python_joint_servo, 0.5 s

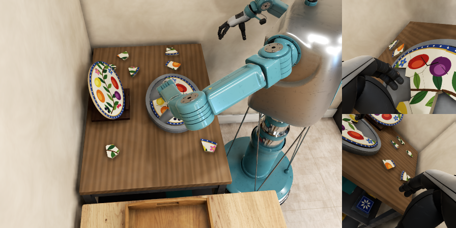R joints 15 38 -24 141 34 -87 19, 365 -165 154, 0 0 -100, 85 52 0, 96, tips 15 -12 123, 21 106 124, 4 106 125. L joints 75 70 -106 106 96 -16 -35, 436 272 67, 11 -8 -99, -58 80 -13, 64, tips 15 -5 125, 24 -85 125, 6 -84 126. Torso joints 334. Base. Camera -90 1035 1107, 35 -52 -78, -82 -57 2
right.servo_j([0.261, 0.669, -0.416, 2.457, 0.599, -1.524, 0.326])
right.gripper.move(0.096)
right.move_thumb(0.015, -0.012, 0.123)
right.move_index(0.021, 0.106, 0.124)
right.move_middle(0.004, 0.106, 0.125)
left.servo_j([1.310, 1.226, -1.845, 1.845, 1.681, -0.273, -0.605])
left.gripper.move(0.064)
left.move_thumb(0.015, -0.005, 0.125)
left.move_index(0.024, -0.085, 0.125)
left.move_middle(0.006, -0.084, 0.126)
torso.move(0.334)
base.move(0.000, 0.000, 0.000)

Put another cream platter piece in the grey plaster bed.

right.servo_j([0.261, 0.669, -0.416, 2.459, 0.599, -1.525, 0.326])
left.servo_j([1.114, 0.986, -1.537, 1.867, 0.746, -0.568, 0.551])
left.gripper.move(0.086)
left.move_thumb(0.015, 0.004, 0.125)
left.move_index(0.024, -0.097, 0.125)
left.move_middle(0.006, -0.097, 0.126)
